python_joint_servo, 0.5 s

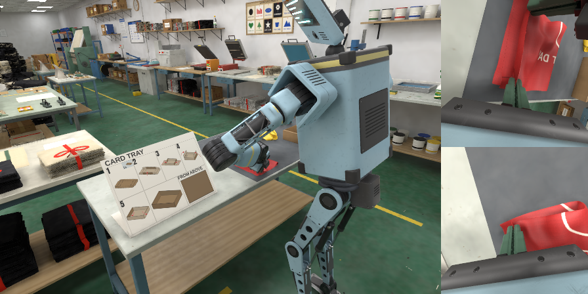R joints 72 -7 -93 70 -127 69 83, 428 144 829, 21 17 -96, 0 -98 -17, 2. L joints 46 59 -88 131 20 -44 97, 280 139 823, 33 -48 -81, 6 -85 53, 2. Torso joints 505. Base. Camera -525 1045 1474, 72 -58 -40, -64 -76 -5
right.servo_j([1.260, -0.119, -1.621, 1.213, -2.223, 1.211, 1.442])
right.gripper.move(0.002)
left.servo_j([0.803, 1.028, -1.529, 2.284, 0.346, -0.776, 1.684])
left.gripper.move(0.002)
torso.move(0.505)
base.move(0.000, 0.000, 0.000)

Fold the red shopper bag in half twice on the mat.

right.servo_j([1.262, -0.116, -1.622, 1.208, -2.230, 1.208, 1.442])
right.gripper.move(0.005)
left.servo_j([0.810, 1.042, -1.533, 2.273, 0.371, -0.752, 1.666])
left.gripper.move(0.000)
